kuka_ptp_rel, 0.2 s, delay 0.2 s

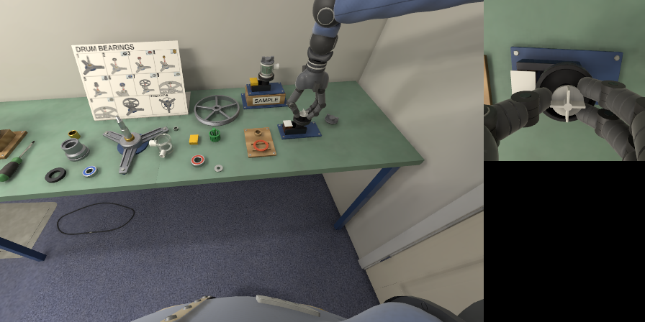R joints 117 35 -126 100 -67 18 -124, 800 -247 96, 0 0 -100, 9 -100 0, 24, tips 0 -23 176, 15 23 178, -15 24 178. Torso joints 593. Base. Camera 134 -6 604, 64 0 -77, 0 -100 0

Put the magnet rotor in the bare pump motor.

GRIP(25.2)
SET_thumb({thumb_x 0.0, thumb_y -5.2, thumb_z 1.1})
SET_index({index_x 0.0, index_y 5.0, index_z 1.0})
SET_middle({middle_x 0.0, middle_y 5.0, middle_z 1.0})
